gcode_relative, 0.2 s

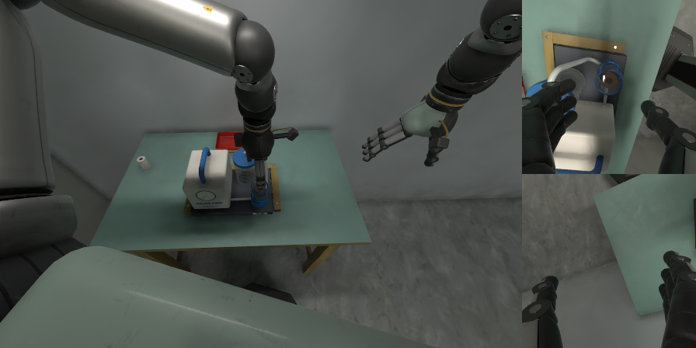R 534 -237 259, 0 0 -100, 0 100 0, 126, tips 0 -75 145, 23 74 147, 0 74 147, -23 74 147. L 445 108 200, 0 -1 -100, -94 -34 0, 81, tips 0 50 145, 23 -49 147, 0 -49 147, -23 -49 147. Base. Camera 127 18 618, 58 15 -80, 25 -97 0

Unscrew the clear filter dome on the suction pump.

T2 G91 G1 X0.1 Y-1.5 Z-18.6 A0.0 B0.0 C-0.3 S74.8
T2 M100 (thumb) 0.0 -6.1 0.0
T2 M100 (index) 0.0 3.9 0.0
T2 M100 (middle) 0.0 3.9 0.0
T2 M100 (ring) 0.0 3.9 0.0
